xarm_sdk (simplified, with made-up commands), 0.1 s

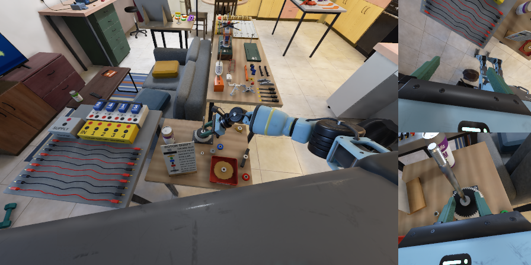R 579 -106 71, 21 71 -67, 96 -29 0, 45. L 309 430 510, 0 0 -100, 0 -100 0, 110. Base. Head -9 55. Camera 171 -12 652, 56 -9 -82, -16 -99 0
right.set_servo_cartesian([579.5, -105.8, 70.8, -179.8, -47.8, 73.1])
right.set_gripper_position(345)
left.set_servo_cartesian([309.1, 429.8, 509.9, -179.9, 0.2, 0.1])
left.set_gripper_position(850)
base.move(0.0, 0.0, 0.0)
head.move(-9.4, 55.1)

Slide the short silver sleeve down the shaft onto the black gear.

right.set_servo_cartesian([577.3, -112.5, 73.8, -179.8, -47.7, 73.1])
left.set_servo_cartesian([308.9, 429.8, 509.9, -179.9, 0.2, 0.1])
base.move(0.0, -0.2, 0.0)
